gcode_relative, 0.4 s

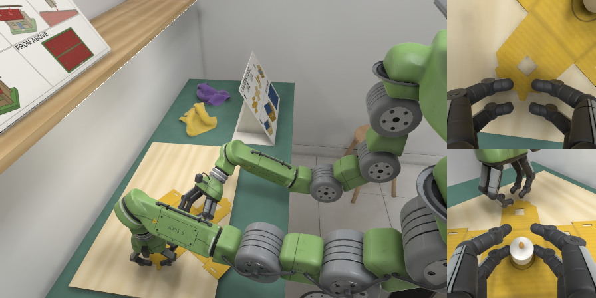R 610 -32 62, 45 71 -54, 84 -54 -1, 26, tips 18 -21 147, 18 21 146, -18 23 147, -18 -23 147. L 668 103 29, 1 -9 -100, -98 -19 0, 22, tips 18 20 131, 18 -18 130, -18 -19 130, -18 19 131. Base. Camera 330 525 816, 21 -76 -62, -97 -22 -5

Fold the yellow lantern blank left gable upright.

T1 G91 G1 X-0.5 Y-0.7 Z-0.8
T1 M100 (middle) 0.0 -0.1 -1.0
T2 G91 G1 X0.6 Y0.0 Z-1.9 A0.0 B0.0 C0.0 S23.2
